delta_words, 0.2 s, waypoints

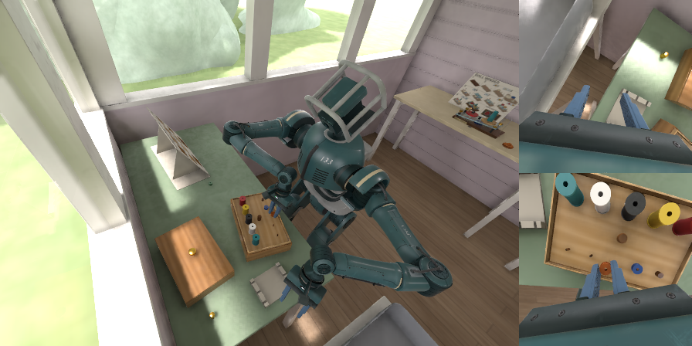R 126 840 608, -15 98 -15, -72 -1 69, 20. L 161 790 228, -26 92 -28, -75 -1 67, 56. Base. Camera 949, 5 70 71, 100 -8 0

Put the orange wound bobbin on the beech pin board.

R right 13 near 19 ccw 1 close 20 L right 0 B500500500
